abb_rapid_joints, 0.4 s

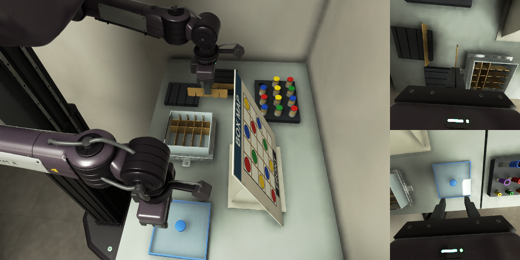R joints -34 -1 1 122 -2 -88 0, 276 -228 142, -1 0 -100, -1 -100 0, 46. L joints -21 4 -11 107 6 -86 5, 335 176 104, 1 0 -100, -2 -100 0, 0. Torso joints 945. Base. Camera 392 -420 708, -11 58 -80, 99 11 -5
T_ROB_R: MoveAbsJ [-34.4,-1.1,1.5,122.0,-1.7,-87.8,0.3], vmax, fine, tool0;
T_ROB_R: g_MoveTo 45.9;
T_ROB_L: MoveAbsJ [-20.9,4.1,-11.3,107.2,5.7,-85.6,5.1], vmax, fine, tool0;
T_ROB_L: g_MoveTo 0.4;
Set_torso [945.0];
Set_base [0.0,0.0,0.0];

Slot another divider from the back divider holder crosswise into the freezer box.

T_ROB_L: MoveAbsJ [-17.7,10.2,-32.4,106.4,13.5,-85.5,19.7], vmax, fine, tool0;
Set_base [-0.2,0.1,0.0];
